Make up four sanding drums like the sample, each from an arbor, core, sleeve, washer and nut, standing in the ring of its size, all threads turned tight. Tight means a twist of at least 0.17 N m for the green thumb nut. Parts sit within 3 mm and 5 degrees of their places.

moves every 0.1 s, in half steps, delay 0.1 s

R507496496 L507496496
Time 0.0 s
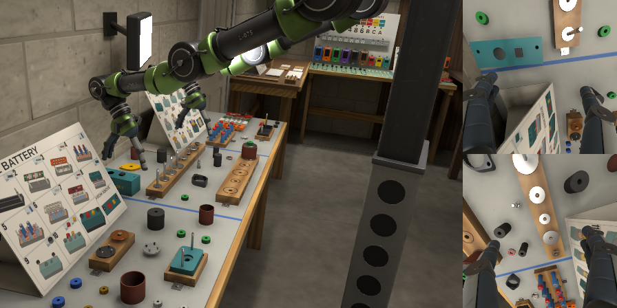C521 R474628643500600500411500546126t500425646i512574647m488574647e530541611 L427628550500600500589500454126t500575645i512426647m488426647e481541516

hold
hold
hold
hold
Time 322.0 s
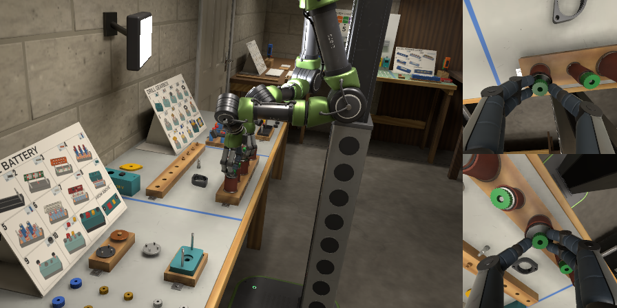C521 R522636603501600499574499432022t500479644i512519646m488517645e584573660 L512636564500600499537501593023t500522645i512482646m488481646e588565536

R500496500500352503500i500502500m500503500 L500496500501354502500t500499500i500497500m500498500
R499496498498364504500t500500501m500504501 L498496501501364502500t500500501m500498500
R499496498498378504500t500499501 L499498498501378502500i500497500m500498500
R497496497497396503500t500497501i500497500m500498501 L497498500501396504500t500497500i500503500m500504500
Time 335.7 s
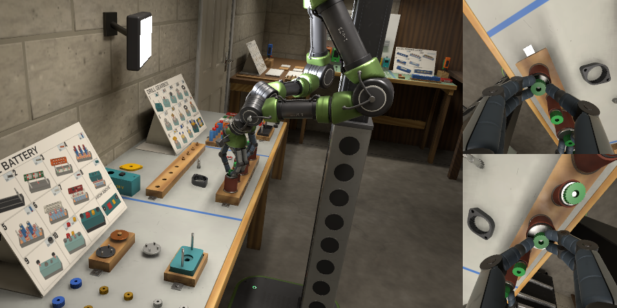C521 R521636603500600500592500539016t500483644i512516646m488516645e597569671 L512636564500600500431500572016t500517644i512485646m488484646e601555522

R500502503500584500500 L500502500500584500500
R500502503500608500500 L501502502500608500500t500489496m500509497
R500502503501628502500t500508497 L501502502503628500500i500507498
R500502503501640502500t500509497i500493498m500493498 L501500502503642500500
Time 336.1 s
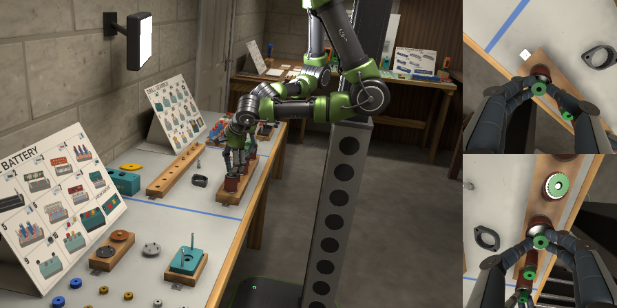C521 R522636603501600499600499505016t500482644i512515646m488515646e593570670 L512636564500600499460501591015t500517644i512486646m488484646e600557530

R500502503503648500500t500511496i500492497m500492497 L501500502503648497500
R501502502503650500500i500491497 L503500500502650499500
R501500502502644499500t500508497i500493498m500494498 L502500499500644497500t500492497i500505498m500507498
R501500502502606499500t500503499i500498499m500498499 L502500499500608497500t500497499i500502499m500502499
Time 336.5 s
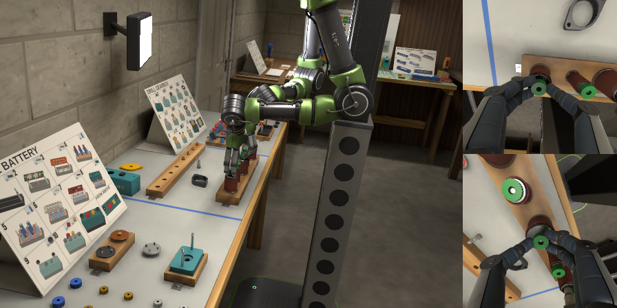C521 R521636603500600498576499435015t500483644i512515646m488515646e585573662 L512636564499600499533501594015t500517644i512486646m488484646e591563536

R501500502502556499500t500499500i500501500m500501500 L502500499500558497500t500501500i500499500m500499500
R500500500502484499500t500497500i500502500m500502500 L502500499500484497500t500502500i500498500m500498500
R500500500502422499500t500497500i500502500m500503500 L500500500500424497500t500503500i500497500m500497500
R500498500503380500500m500502500 L501498502502380499500
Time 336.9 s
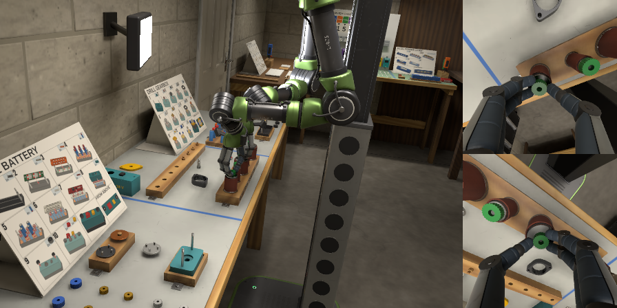C521 R521636603500600499548499412020t500481644i512518646m488517646e582573658 L512636564500600500564500576019t500520644i512484646m488483646e586566535

R503496500501360502500t500500501 L501496502500362500500
R503496500500354503500t500501500 L501494502500354500500
R502496499500352503500 L500496500500354500500i500499500m500499500
R499496498498364504500t500499500i500502500m500503500 L498496501501364502500i500497500m500498500
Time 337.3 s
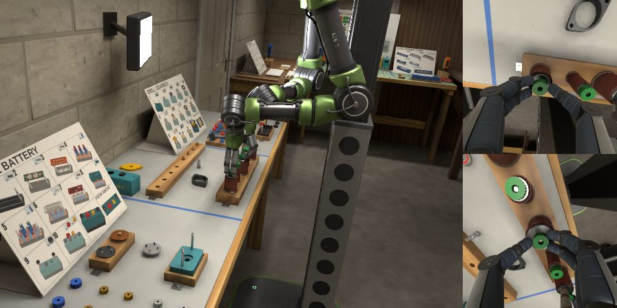C521 R522636603501600500590499456022t500480645i512519646m488519646e587572665 L512636564501600499509501600023t500521644i512482646m488481646e594562536

R497496497498378504500 L499498498500378503500t500501501m500498501
R497496497497396503500t500497501i500497501m500497501 L497496500501394504500t500498501i500503501m500503501
R497498497497426503500t500498501m500496501 L497498500502426506500t500497501i500503501
R499500498497462503500 L497500503502464506500t500499500i500504500m500505500
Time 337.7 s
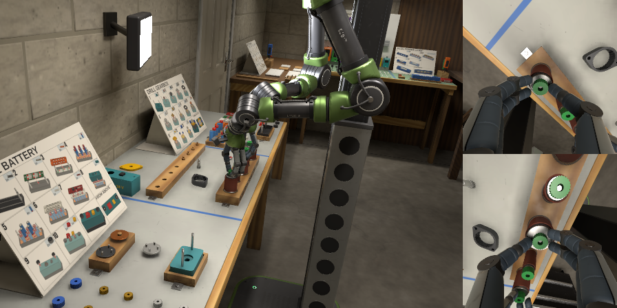C521 R522636603501600501597499523024t500479645i512520646m488520646e595570671 L512636564502600499444502583025t500522645i512480646m488480647e601556527

R499502498498512501500t500502500i500499500m500499500 L498502501501512504500t500499499i500500499m500501499
R498504501498552501500t500507498i500496498m500496498 L501502502500552500500t500494497i500503498m500503498
R500504503500582500500t500512497i500492497m500492497 L501502502500582500500t500491497i500505498m500505498
R498502501500608500500t500513495i500490496m500490496 L500502503500608500500t500495499i500502500m500502500
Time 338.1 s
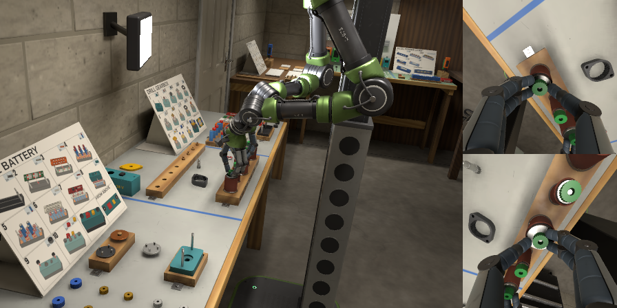C521 R522636603501600500597500525018t500481645i512516646m488516646e595569671 L512636564501600499442501582019t500520644i512484645m488484646e601556527

R498500501500628500500t500507498i500495498m500495498 L500500503503628500500t500495499i500502500m500503499
R498500501501640502500t500507498i500494498m500494498 L501500502503642500500t500494498i500503499m500504498
R500500500501648502500t500508497i500493498m500493497 L501500502504648499500t500493497i500505498m500505498
R501500502503650500500t500510497i500492498m500491497 L503500500503650497500t500492497i500506498m500506498
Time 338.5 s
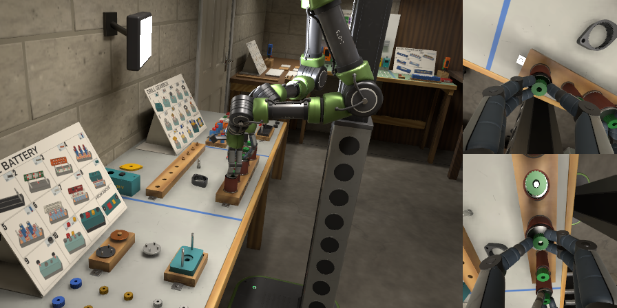C521 R522636603501600499595499470016t500482644i512515646m488515646e589571667 L512636564500600499494501600017t500518644i512485646m488484646e596560535

R501500502503642500500t500508497i500493498m500493498 L502500499500644497500t500493498i500504499m500505499
R501500502503606500500t500503499i500498499m500498499 L502498499500608497500t500498500i500501500m500502500
R498500501503556500500t500499500i500501500m500501500 L502498499500558497500t500501500i500499500m500499500
R500498500502484499500t500498500i500502500m500502500 L502498499500484497500t500502500i500498500m500498500
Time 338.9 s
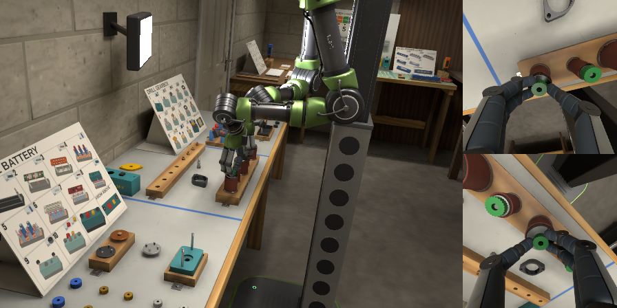C521 R522636603500600499550499413016t500482644i512515646m488516646e582574658 L512636564499600500563501577017t500518644i512485645m488484646e585566535

R499498498500422500500t500497500i500503500m500502500 L501498502500422497500t500502500i500497500m500497500
R500498500500380500500m500502500 L501498502500380500500i500498500m500498500
R500496500500360500500 L500496503500362500500
R500496500500352500500t500501500i500501500m500502500 L500494500500354500500
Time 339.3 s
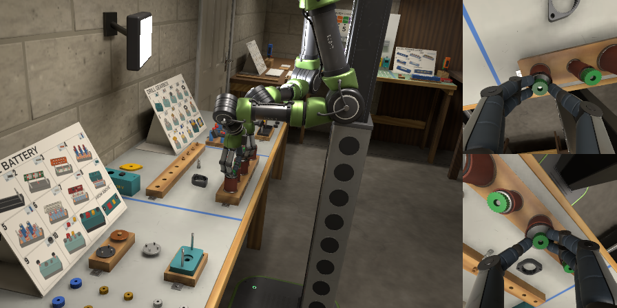C521 R521636603500600499567499426022t500480644i512519646m488518646e584573660 L512636564500600500545500589022t500521645i512482646m488482646e588565536

R500496497498352501500t500500501i500502500m500502500 L500494500501354502500
R500496497498364504500t500499501i500502500m500502500 L499496498501364502500i500498500m500499500
R499496496497378505500t500498501 L499498498500378503500
R497496497497396505500t500503501i500497501m500497501 L497498500501396504500t500501501i500502501m500502501
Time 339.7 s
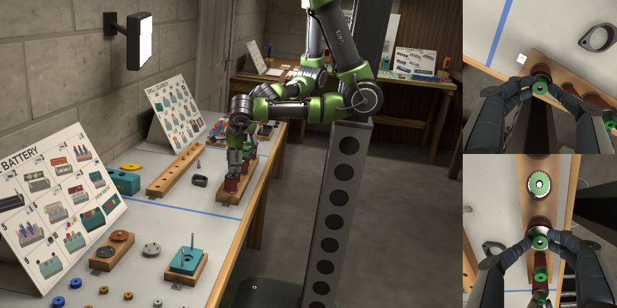C521 R522636603502600501600498501025t500479645i512520646m488521646e593570670 L512636564502600499463502593023t500521645i512481646m488481646e600557530

R497498497497426503500t500499500 L497498503501426504500t500502501m500503501
R497500500497464503500t500499500i500496500m500496500 L497500503502464506500i500503501
R497502500498512501500t500503499i500499499m500498499 L498502501503512503500t500497500i500501500m500501500
R498502501498552501500t500508498i500497498m500496498 L500504500501552502500t500492498i500504499m500504499
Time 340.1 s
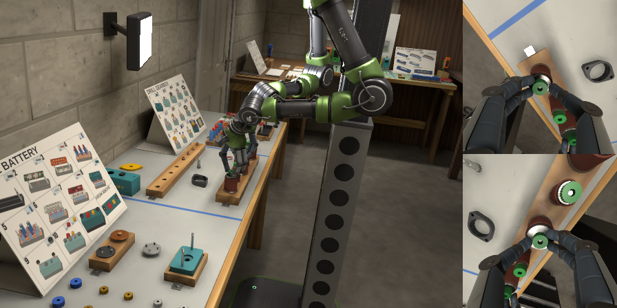C521 R522636603500600500593500538022t500478645i512518647m488517647e597569671 L512636564501600500432501573023t500523646i512483647m488483647e601555522

R500502503500582500500t500513496i500493497m500493497 L501502502500582500500t500487496i500508497m500508497
R500502503500608500500t500514495i500491497m500491497 L500500503501608502500t500486495i500510496m500510496
R500502503500628500500 L501500504501628502500i500507497
R501500502501640502500 L501500502503642500500m500510497
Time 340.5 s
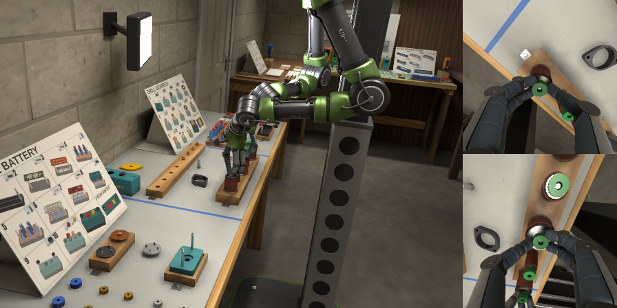C521 R522636603501600499600499505016t500483645i512516645m488516646e593570670 L512636564500600499460501591015t500518645i512487645m488485646e600557531

R501500502501646502500 L501498502502648499500
R501500502503650500500m500491497 L503498500503650497500t500488496
R501500502502642499500t500509497i500494498m500493498 L504498499500644497500t500491497i500505499m500508498
R501500502502606499500t500503499i500498499m500498499 L504500499500606497500t500497499i500502499m500503499
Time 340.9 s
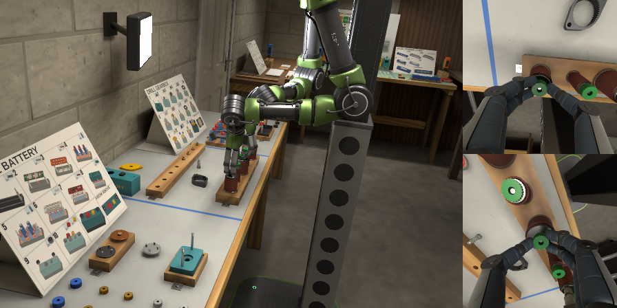C521 R521636603500600498576499435015t500483644i512516645m488516646e585573662 L512636564499600499533501594015t500518644i512487645m488485646e591563536

R501500502503556500500t500499500i500501500m500501500 L503500500500556497500t500501500i500499500m500499500
R503500500503484500500t500498500i500502500m500502500 L502498499500484497500t500502500i500498500m500498500
R502498499502422499500t500497500i500502500m500503500 L502498499500424497500t500503500i500497500m500496500
R502498499500380500500i500502500m500502500 L501496502500382500500m500497500
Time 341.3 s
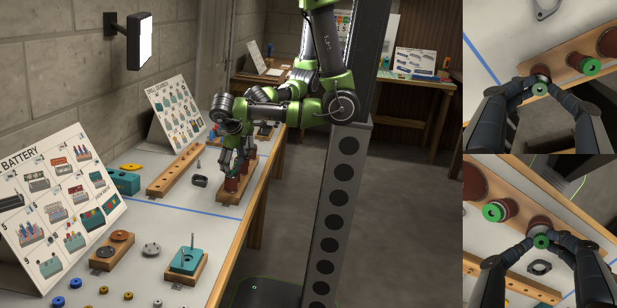C521 R521636603500600499544500410019t500482644i512518646m488517646e581574657 L512636564499600500568500573018t500520645i512486645m488484646e584566535

R502496499500360500500 L501496502500360500500
R500496500500354503500t500499500 L500494503501354502500
R499496498500354503500 L500496500501352502500i500497500m500498500
R499496498498366504500 L497496500501364502500i500496500
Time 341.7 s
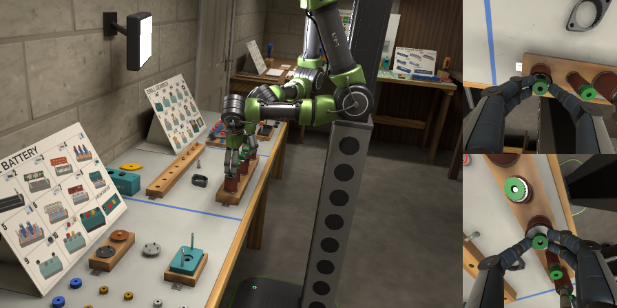C521 R522636603502600500590499457023t500480644i512519646m488519646e587572665 L512636564501600499509501600023t500522645i512484645m488481646e594562536

R497496497498378504500 L499498498501378502500i500496501m500498500
R499496498497396503500t500502501i500498501m500497501 L497496500501396504500t500497501i500502501m500504500
R497498497497426503500t500503501i500497501 L497498503501426504500i500503501
R499500498t500500501i500497501m500496501 L497500503t500501500i500504500
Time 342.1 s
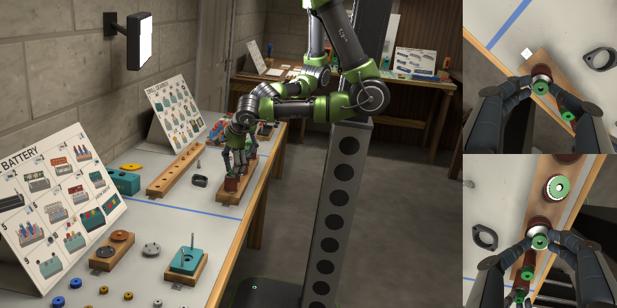C521 R522636603501600501596499528022t500479645i512519646m488518646e596569671 L512636564502600499439502579023t500522645i512481646m488481646e601556524

Rt500501500i500500499m500499500 Lt500499499i500500499m500499500
Rt500505498i500498499m500497498 Lt500494498i500503499m500502499
Rt500509496i500494498m500494497 Lt500488496i500506497m500507497
Rt500511496i500492498m500492497 Li500507498m500508497
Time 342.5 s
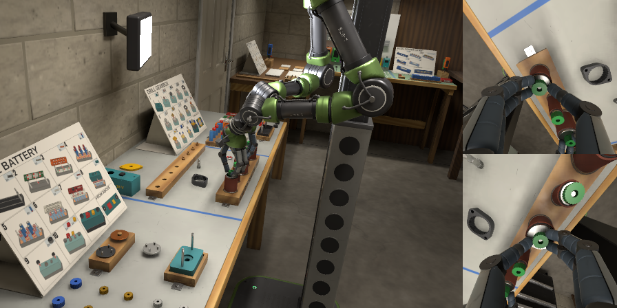C521 R522636603500600500592500540018t500482645i512517646m488516646e597569671 L512636564500600500430500571019t500519645i512484646m488482646e600555521

Lt500494498i500504499m500507498
Rt500510496i500492497m500492497 Lt500493498i500504499m500508498
R500500500500504500500t500510496i500491497m500491497 L500500500500506500500i500505499
R501500502500530500500 L502500499500530500500
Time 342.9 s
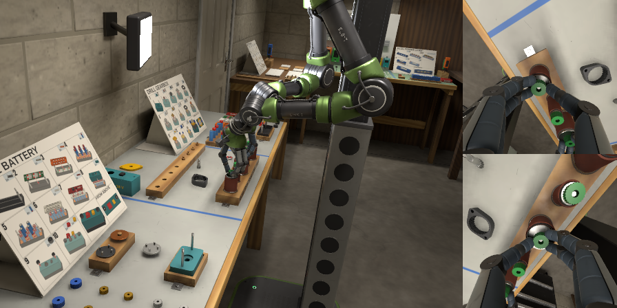C521 R522636603500600500592500540016t500483644i512516646m488515646e597569671 L512636564500600500430501572016t500518644i512486645m488483646e600555521

R500500503500558500500 L502502499500558500500t500491497m500508497
R500500503500584500500 L501502502500584500500i500505498
R500500503500608500500t500512496 L503502503501608502500t500489496i500505498m500509497
R500500503501626502500 L503502503503628500500t500488496i500506498m500510497
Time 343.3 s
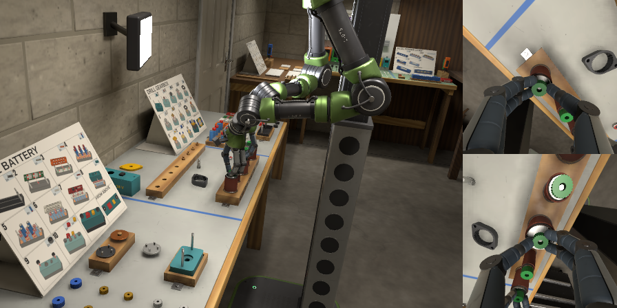C521 R522636603501600499599499512015t500482644i512515646m488514646e595569671 L512636564500600499453501588015t500518644i512487645m488484646e601556528

R500500503501640502500 L501500502503642500500
R500500503501648502500 L503500500503648497500
R501500502503650500500 L503500500502650499500
R503500503503642500500t500509497i500494498m500494498 L504500499500644497500t500491497i500504499m500507498
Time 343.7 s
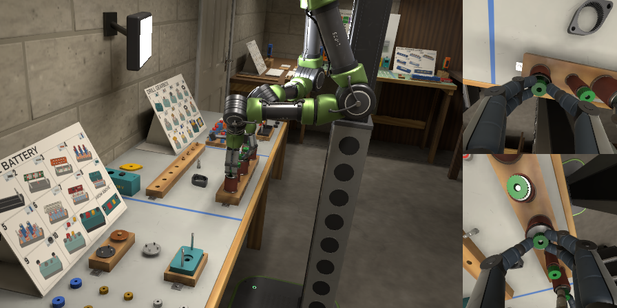C521 R522636603500600498582499443015t500483644i512515646m488514646e587572665 L512636564499600499523501597015t500518644i512487645m488484646e594562536

R501500502503606500500t500503499i500498499m500498499 L504500499500608497500t500497499i500502499m500502499
R501500502503556500500t500499500i500501500m500501500 L503500497500556497500t500501500i500499500m500499500
R501500502502484499500t500497500i500502500m500502500 L502500499500484497500t500502500i500498500m500498500
R500498500502422499500t500496500i500502500m500502500 L502500499500424497500t500503500i500497500m500497500
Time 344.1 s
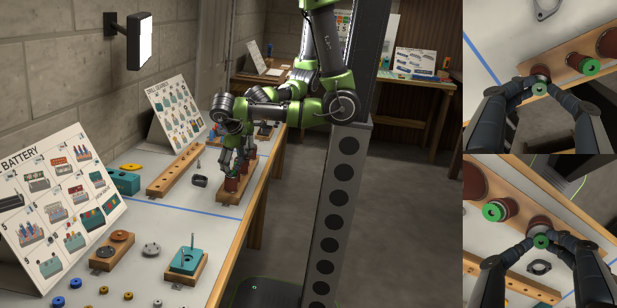C521 R521636603500600499544500410019t500481644i512518646m488516646e581574657 L512636564499600500568500574019t500520645i512486645m488483646e584566535

R502498499500380500500i500502500m500502500 L501498502500382497500
R502496499500360500500t500499500 L501496502500362500500i500498500
R500496500500352503500t500501500 L500494503500354500500
R500494500500352503500t500501500i500501500m500502500 L498496501501352502500
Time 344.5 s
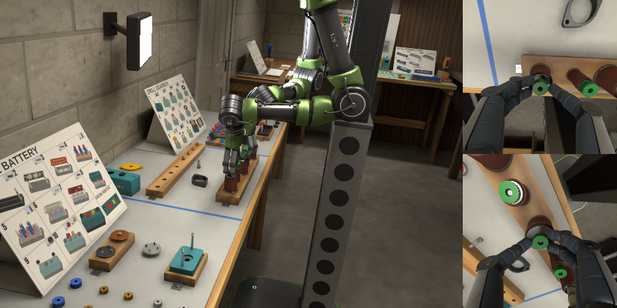C521 R522636603501600500585499447023t500479644i512519646m488518646e585573662 L512636564501600499519501598023t500522645i512483645m488480646e591564536

R499494498498364504500t500500501i500502500m500503500 L498496501501364502500i500498500m500499500
R497496497498378504500t500499500 L499498498500378503500i500497500
R497496497495394504500t500498501i500497501m500497501 L497498500501396504500t500498501i500502501m500503501
R497498497495426504500 L498498501501428504500t500497501
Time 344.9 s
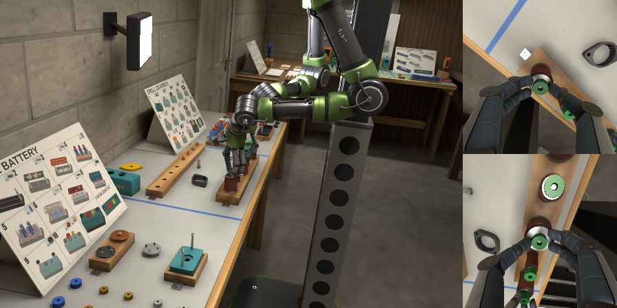C521 R522636603502600501599498516025t500478645i512521646m488520646e593570670 L512636564502600499450502586024t500522645i512481646m488480646e600557530

R497500497497462503500i500496500 L497500503502464506500t500499501m500504501
R496500498498512501500t500502500i500499500m500499500 L498502501501512504500t500499499i500499500m500501499
R498502501498552501500t500508498i500496498m500496498 L500502500500552503500t500495498i500502499m500503498
R498502501500582500500t500512496i500492497m500492497 L501502502500582500500t500490496i500506498m500507497
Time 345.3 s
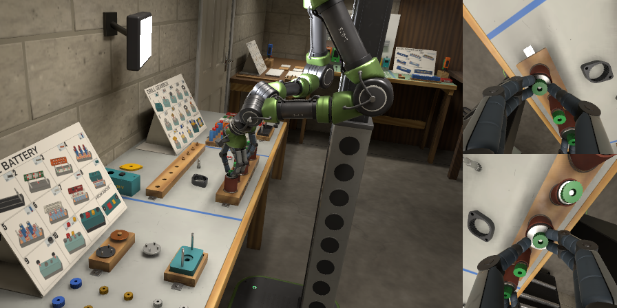C521 R522636603501600500596499529020t500480645i512517646m488516647e596569671 L512636564500600499439501579020t500520645i512484646m488483646e601555524

R498502501500608500500t500513495i500490496m500490496 L501502504500608500500t500494498i500503499m500503499
R498500501501626502500 L501500504503628500500t500494498i500503499m500504499
R498500501501640502500t500511496m500491497 L501500502503640500500t500493497i500503498m500505498
R498500501501646502500 L501500502504646499500t500492497i500505498m500506498
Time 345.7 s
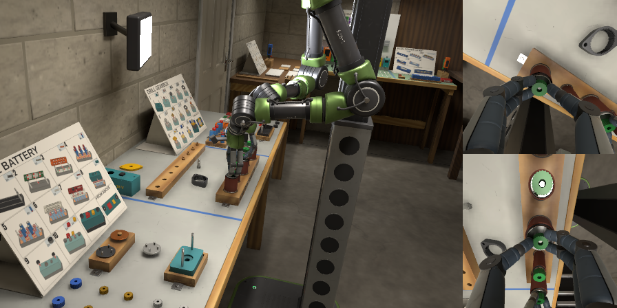C521 R522636603501600499598499479016t500482644i512515645m488515646e591571669 L512636564500600499485501599017t500518644i512485646m488484646e599559533

R501500502503650500500 L502500499502650499500t500490497i500506498m500507498
R501500502503642500500t500508497i500494498m500493498 L502498499500642497500t500493497i500505498m500506498
R501498502503606500500t500503499i500498499m500498499 L502498499500606497500t500498499i500501499m500502499
R501498502503556500500t500499500i500501500m500501500 L503498500500556497500t500501500i500499500m500499500
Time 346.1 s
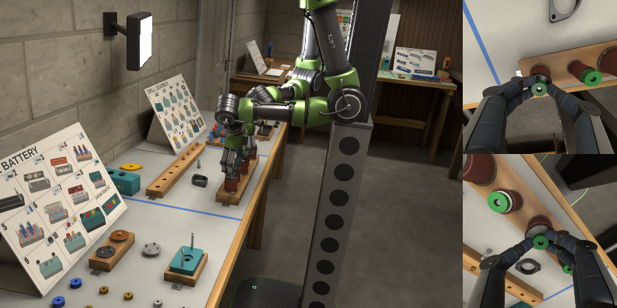C521 R522636603500600498556499417016t500482644i512515645m488515646e583573660 L512636564499600500558501581016t500518644i512486645m488484646e588565536

R500498500502484499500t500498500i500502500m500502500 L501498502500484497500t500502500i500497500m500498500
R500498500502422499500t500497500i500502500m500502500 L501498502500422497500t500502500m500498500
R500498500500380500500 L501498502500380500500m500498500
R500496500500360500500 L500496503500360500500
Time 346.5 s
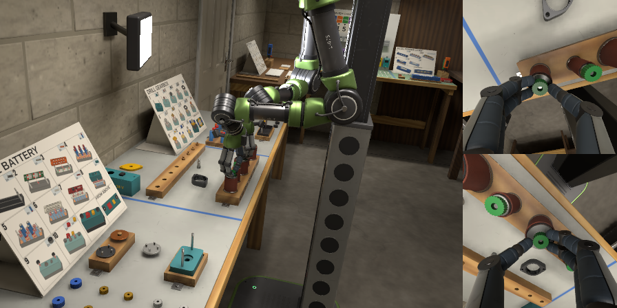C521 R521636603501600499561499420021t500480644i512519646m488518646e582573658 L512636564500600500553500585021t500521644i512483645m488483646e586566535

R500496500500354503500t500501500 L498494501501354502500
R500496497500354503500t500500501i500502500m500503500 L498494501501352502500i500498500m500498500
R500496497498364504500t500499501i500503501 L499496498501364502500t500500501i500497501
R500496497498378504500 L499498498501378502500i500497501m500498501
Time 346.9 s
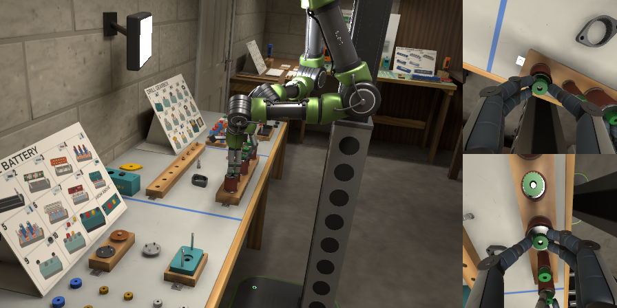C521 R522636603502600500599499484023t500479645i512519646m488519646e589571667 L512636564501600499480501598023t500521644i512482645m488481646e596560535

R499496498497394503500t500502501i500497501m500497501 L497498500501396504500t500499501i500501501m500502501
R497498497497426503500t500504500 L498498501501426504500t500501501i500503501m500503501
R496500498497464503500i500495500m500496500 L498500501502464506500m500505500
R499502498497512503500t500502499i500499499m500499499 L498500501503512503500t500499500i500499500m500501500
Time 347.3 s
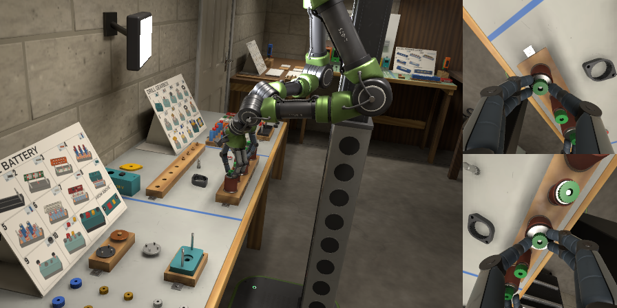C521 R522636603501600500593499536021t500480646i512518647m488518647e596569671 L512636564501600499433501575023t500522646i512482647m488482647e601556524

R498502501498552501500t500505498i500497498m500497498 L500502500501552502500t500494498i500503499m500503499
R500502503500582500500t500508497i500493497m500494498 L500502503500582500500t500489497i500506498m500506498
R500502503500608500500t500506498i500496499m500496499 L501502504501608502500t500485494i500510496m500510496
R500502503500628500500t500507498i500495499m500496499 L501500504501628502500t500487495i500508497
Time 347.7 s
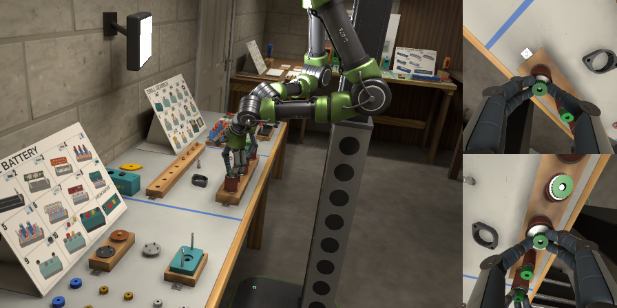C521 R522636603501600499599499512017t500482645i512516646m488516646e595570671 L512636564501600499453501588017t500519645i512486646m488484646e601556528

R500500503501640502500t500508498m500495499 L501500502503640500500i500507498m500511497
R500500503501646502500t500509497i500494498m500494498 L501500502502648499500
R501500502503650500500t500510496i500493497m500493497 L502500499502650499500m500511497
R503500503502644499500t500508497i500494498m500494498 L503500500500644497500t500491497i500505498m500508497
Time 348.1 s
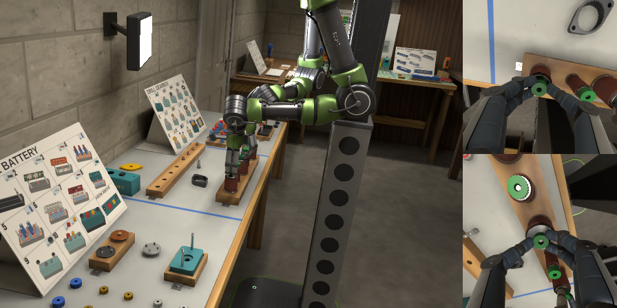C521 R521636603500600498582499443016t500483644i512516646m488516646e587572665 L512636564499600499524501597015t500518644i512487645m488485646e594562536

R501500502502606499500t500503499i500498499m500498499 L503500500502606496500t500497499i500502499m500503499
R501500502503556500500t500499500i500501500m500501500 L503500500502556496500t500501500i500499500m500499500
R503500500503482500500t500497500i500502500m500502500 L502498499500484497500t500502500i500498500m500498500
R502498499502422499500t500496500i500503500m500503500 L502498499500422500500t500502500i500497500m500497500
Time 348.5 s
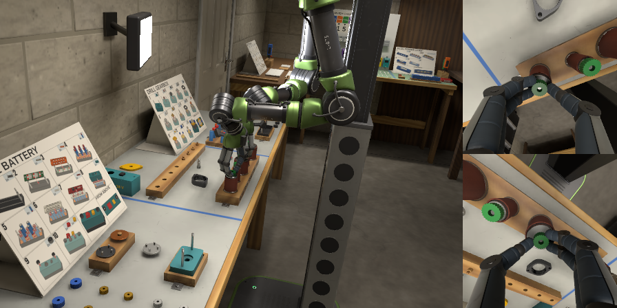C521 R521636603500600499543499409018t500482644i512517646m488517646e581574657 L512636564500600500570500572018t500520645i512486645m488484646e584567535

R502498499500380500500m500503500 L501498502500380500500
R502496499500360500500i500502500 L501496502500360500500i500498500m500498500
R500496500500354503500 L498494501500354500500
R499496498500354503500i500501500 L500494500501352502500
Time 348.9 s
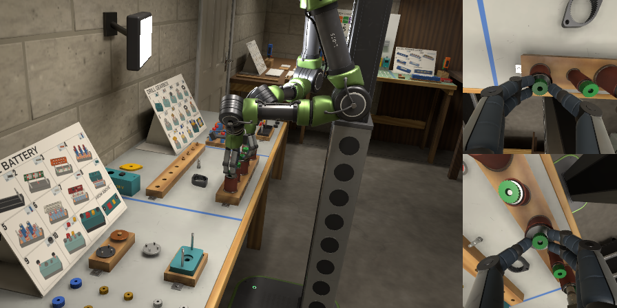C521 R522636603502600500590498457024t500479644i512520646m488520646e587572665 L512636564501600499509501600022t500521645i512483645m488481646e594562536

R499496498498366504500t500499501m500501501 L497496500501364502500
R497496497498378504500i500501501 L499498498503378503500
R499496498498396504500t500502501i500497501m500498501 L497498500501396504500t500502501i500502501m500503501
R497498497497426503500t500504500m500495500 L498498501501426504500
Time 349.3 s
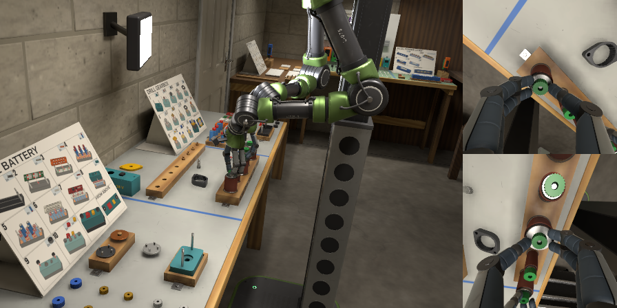C521 R522636603501600501597499523025t500478645i512520647m488521647e595570671 L512636564502600499444502583023t500522645i512483646m488481646e601556527

R497500500497458503500t500505500i500495500m500495500 L497498503m500504501
Rt500502499i500499499m500499499 Lt500495499i500501500m500502499
Rt500505498i500497498m500497498 L498500501t500489497i500505498m500505498
Rt500509496i500493497m500493497 Lt500485495i500509497m500509496
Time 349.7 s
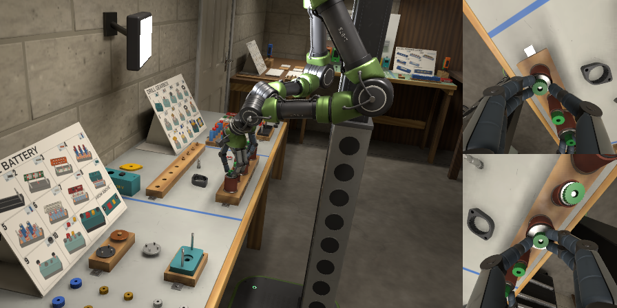C521 R522636603500600500592500540019t500481645i512518646m488517646e597569671 L512636564500600500430501572020t500521645i512484646m488484647e601555521

R500500500t500511496i500490497m500491497 Lt500492497i500506498m500507497
Rt500508497i500493498m500493498 Lt500492498i500506498m500509497
Rt500507498m500495499
R500500500500506500500 L500500500500504500500
R501500502500530500500 L502500499500528500500m500508497
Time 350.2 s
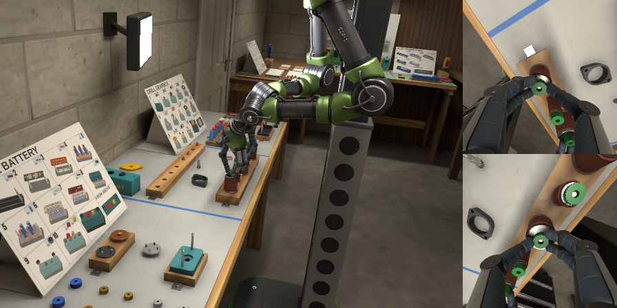C521 R522636603500600500592500540016t500483644i512516646m488516646e597569671 L512636564500600500430500572016t500518645i512486646m488484646e600555521

R501500502500558500500 L502502499500558500500
R500500503500584500500 L501502502500584500500
R500502503500608500500t500509497m500494498 L500502503502610499500t500490496m500509497
R500502503500626500500t500510496i500493498m500493498 L501502504503628500500t500489496i500506498
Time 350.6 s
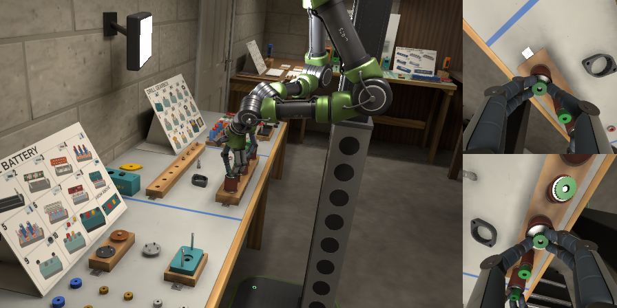C521 R522636603501600499598500519016t500482645i512516646m488515646e595569671 L512636564500600499447501585016t500519645i512487646m488484646e601556527

R500500503501640502500t500509497i500494498m500494498 L501502502503642500500t500488495i500508497m500511496
R501500502503648500500t500510497i500493498m500493498 L503500500503648500500
R501500502503650500500t500511496i500492497m500492497 L503500500502650499500
R501500502503642500500t500508497i500494498m500494498 L503500500502644496500t500491497i500506498m500508497
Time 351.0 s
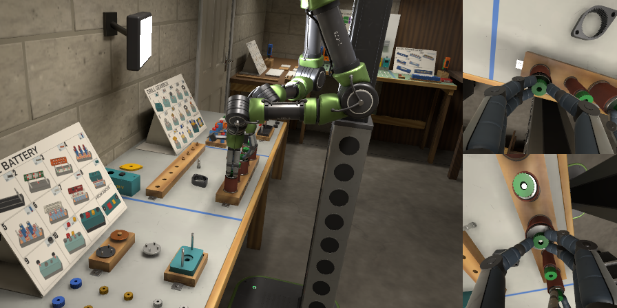C521 R522636603500600498588499452016t500483644i512516646m488515646e587572665 L512636564499600499514501599015t500518644i512487646m488484646e594562536

R501500502503606500500t500503499i500498499m500498499 L502500499499606496500t500497499i500502499m500503499
R501500502502556499500t500499500i500501500m500501500 L502500499499556496500t500501500i500499500m500499500
R503500500502484499500t500498500i500502500m500502500 L503500500500484497500t500502500i500498500m500498500
R502498499502422499500t500497500i500503500m500503500 L503500500500424497500t500503500i500497500m500496500
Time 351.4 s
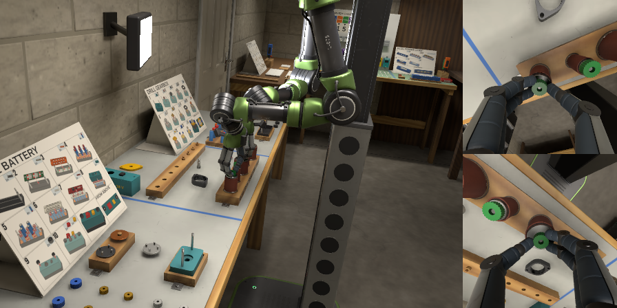C521 R522636603500600499543499409018t500482645i512517646m488517646e581574657 L512636564499600500569500572018t500520645i512486646m488484646e584567535

R502498499500380500500 L501498502500382500500i500497500m500497500
R502496499501360502500t500498500 L501496502500362500500
R500496500500354503500 L500494503501354502500t500499500i500498500m500498500
R499494498500354503500t500499500 L500494500501352502500t500499500i500496500
